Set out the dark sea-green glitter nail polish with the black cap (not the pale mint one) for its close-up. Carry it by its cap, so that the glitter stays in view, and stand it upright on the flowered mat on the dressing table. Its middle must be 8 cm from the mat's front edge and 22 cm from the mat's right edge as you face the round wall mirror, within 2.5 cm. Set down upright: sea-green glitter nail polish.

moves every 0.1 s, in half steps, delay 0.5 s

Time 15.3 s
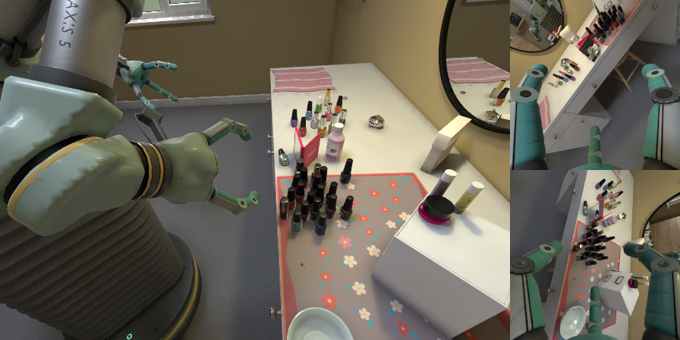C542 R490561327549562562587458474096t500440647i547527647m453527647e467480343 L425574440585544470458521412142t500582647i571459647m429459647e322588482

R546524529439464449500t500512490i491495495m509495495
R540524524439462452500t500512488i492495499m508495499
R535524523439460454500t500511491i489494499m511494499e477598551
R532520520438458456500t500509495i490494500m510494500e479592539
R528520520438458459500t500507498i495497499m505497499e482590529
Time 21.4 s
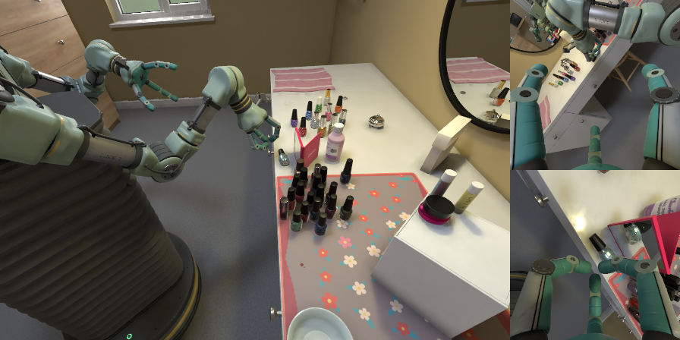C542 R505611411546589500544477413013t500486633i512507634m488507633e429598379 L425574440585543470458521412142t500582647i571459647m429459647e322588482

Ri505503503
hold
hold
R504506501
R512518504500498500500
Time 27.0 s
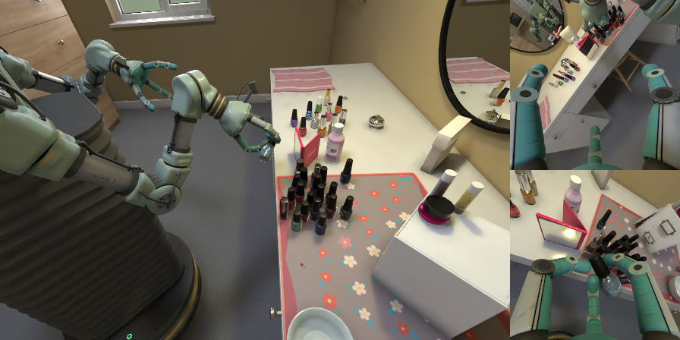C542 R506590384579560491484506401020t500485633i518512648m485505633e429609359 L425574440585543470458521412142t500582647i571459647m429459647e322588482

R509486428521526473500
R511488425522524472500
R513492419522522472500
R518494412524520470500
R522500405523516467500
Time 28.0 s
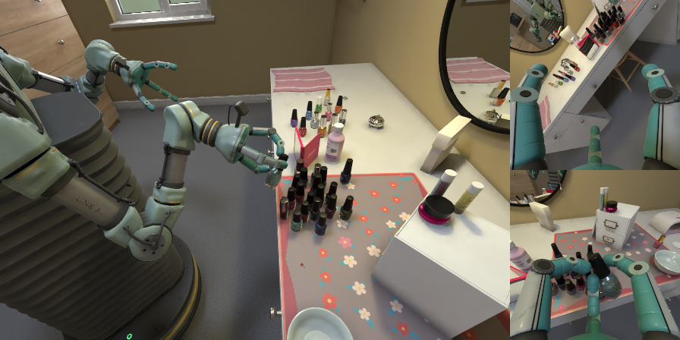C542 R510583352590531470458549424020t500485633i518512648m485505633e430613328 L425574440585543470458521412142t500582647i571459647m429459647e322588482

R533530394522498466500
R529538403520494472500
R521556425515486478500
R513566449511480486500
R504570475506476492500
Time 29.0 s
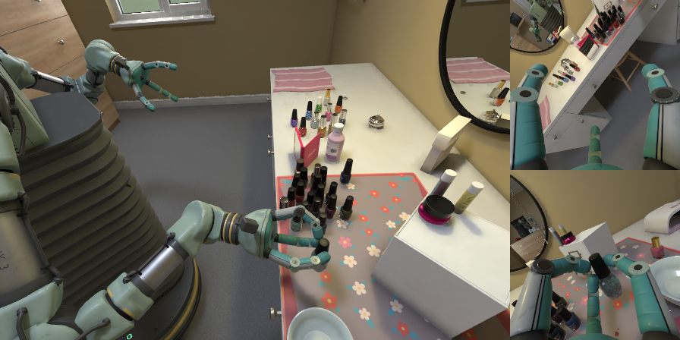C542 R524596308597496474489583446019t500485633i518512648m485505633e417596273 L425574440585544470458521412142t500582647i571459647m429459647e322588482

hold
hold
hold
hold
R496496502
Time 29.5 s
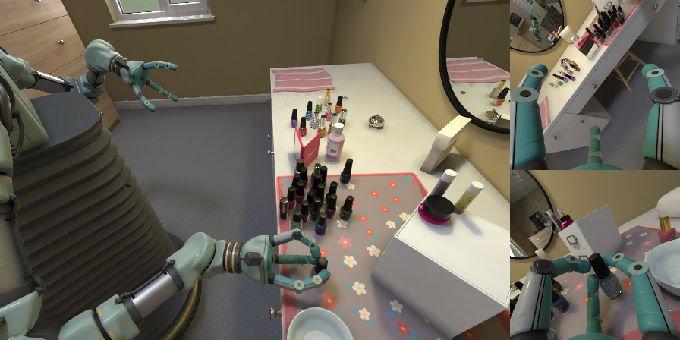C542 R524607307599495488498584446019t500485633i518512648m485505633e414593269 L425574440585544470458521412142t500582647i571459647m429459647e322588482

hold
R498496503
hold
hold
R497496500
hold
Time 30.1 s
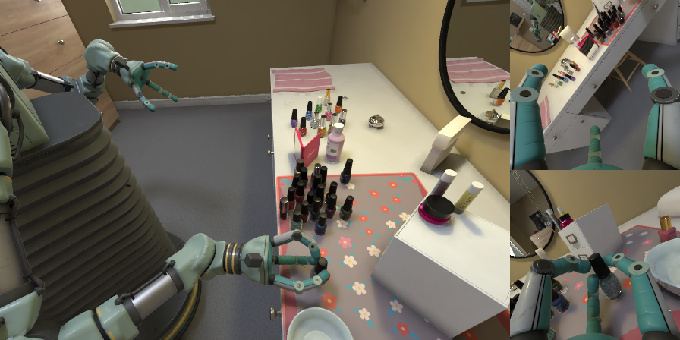C542 R524607307599495488498584446019t500485633i518512648m485505633e414593268 L425574440585544470458521412142t500582647i571459647m429459647e322588482

R497498500
R497504500
R497508500
R497510500
R497508498
R497508498
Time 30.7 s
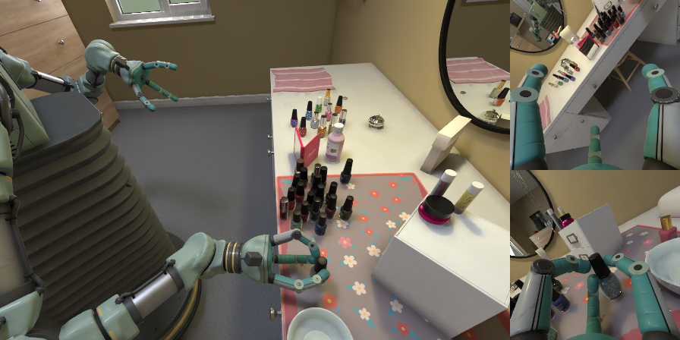C542 R524607307599495488497584446019t500485633i518512648m485505633e414594269 L425574440585544470458521412142t500582647i571459647m429459647e322588482

R498508499
R497510500
R497510500
R497510500502500501500
R498494499500500500500
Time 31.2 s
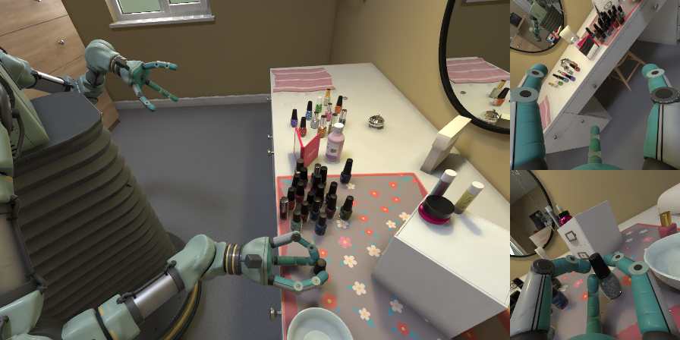C542 R524610307599495488497584446019t500485633i518512648m485505633e414595270 L425574440585544470458521412142t500582647i571459647m429459647e322588482

hold
R498492499500500500500
hold
hold
hold
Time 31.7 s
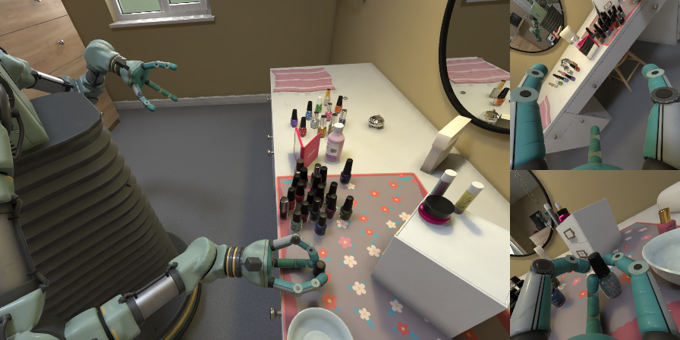C542 R524612307599495488498584446020t500484633i519511648m486504632e413596271 L425574440585544470458521412142t500582647i571459647m429459647e322588482

hold
hold
R497496500i511506501
Ri510506500
Ri509505499
Ri510506499
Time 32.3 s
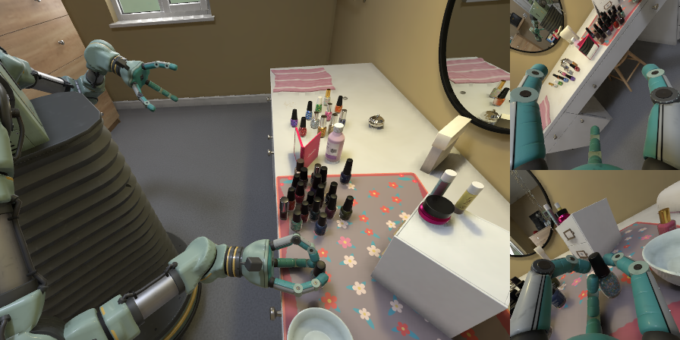C542 R524611307599495488497585447020t500485633i519511648m485505633e413595270 L425574440585544470458521412142t500582647i571459647m429459647e322588482

hold
hold
Ri502501501
hold
hold
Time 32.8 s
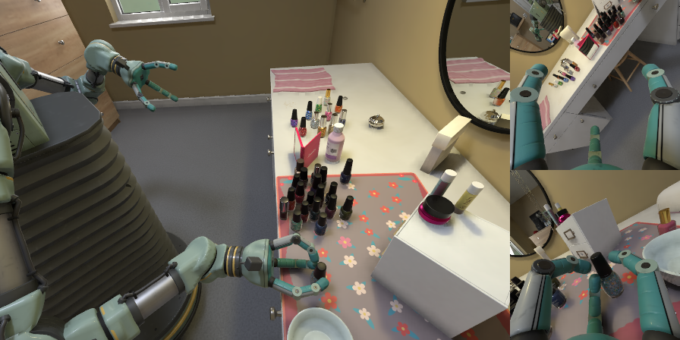C542 R524611307599495488498585447026t500485633i528517648m487507633e413595270 L425574440585544470458521412142t500582647i571459647m429459647e322588482

R483490502t500484500i492495485m486508500
R466480504t500480504i499499492m479512508
R445464505501500506500t500479509i504502497m480512510
R431450507503500510500t500487509i507504504m486508509
R427436508504500518500m494503504
R430428508503502525500t500496503m498501501
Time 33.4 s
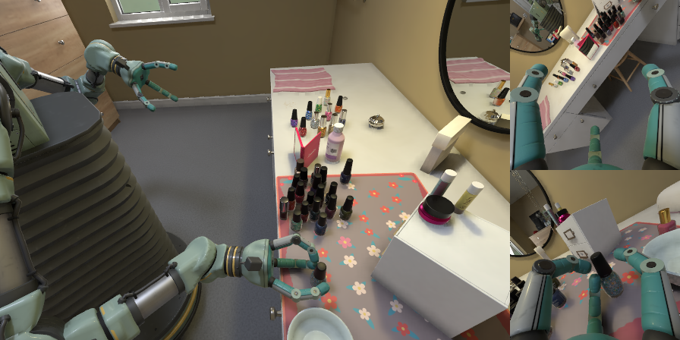C542 R524611307599495488498585447031t500485633i534520648m487507633e413595270 L425574440585544470458521412142t500582647i571459647m429459647e322588482

R438430507503500528500t500499500
R447442506503500525500t500500499
R459456506502500520500t500500499
R471468505500500513500t500499500
R483480502499500507500
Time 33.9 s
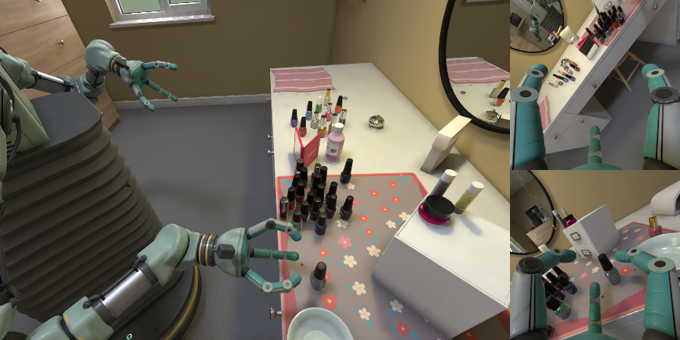C542 R510602308599504488490585448066t500460643i536521643m464520643e406591264 L425574440585544470458521412142t500582647i571459647m429459647e322588482

hold
hold
hold
hold
hold
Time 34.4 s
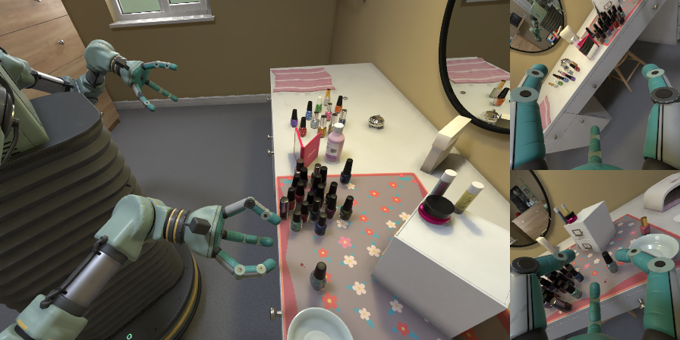C542 R500592310597521488476583449066t500459643i536521643m464520643e407582257 L425574440585544470458521412142t500582647i571459647m429459647e322588482

hold
hold
hold
hold
hold
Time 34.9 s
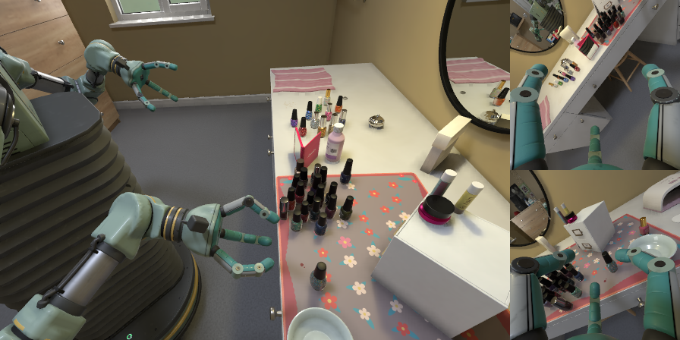C542 R500591310597521488476583449067t500459643i536521643m464520643e408581256 L425574440585544470458521412142t500582647i571459647m429459647e322588482

hold
hold
hold
hold
hold
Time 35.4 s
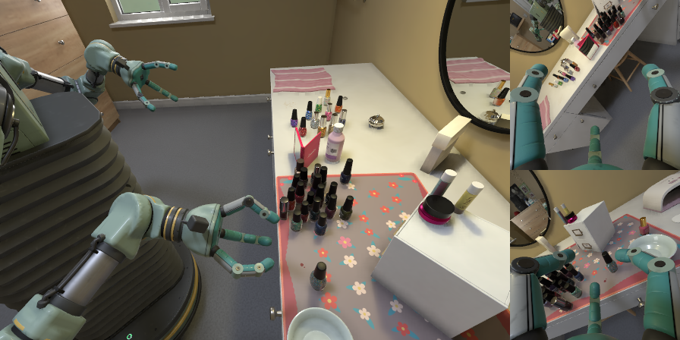C542 R500591310597521488476583449067t500459643i536521643m464520643e408581256 L425574440585544470458521412142t500582647i571459647m429459647e322588482

done
